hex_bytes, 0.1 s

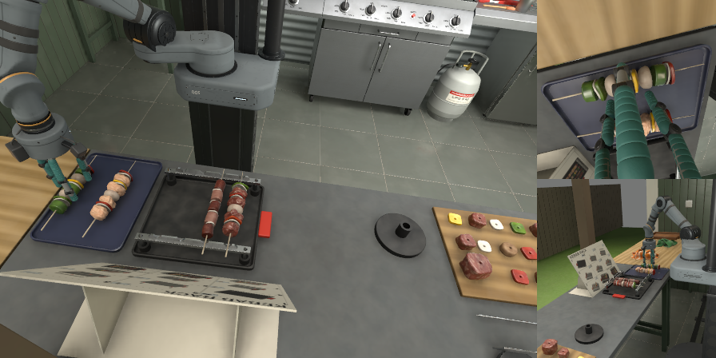R -462 656 540, 0 100 0, -39 0 92, 66. Base. Camera 1499, 7 73 67, 100 -9 0

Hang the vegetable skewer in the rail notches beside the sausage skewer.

80180280E8008008007C9800800800
